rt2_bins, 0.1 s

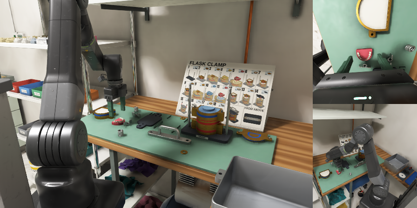R 533 30 69, 0 0 -100, 96 -29 0, 75. Base. Camera -401 -358 448, 92 20 -33, 20 -98 -2

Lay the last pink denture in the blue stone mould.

0 128 128 127 128 128 128 81 128 128 128
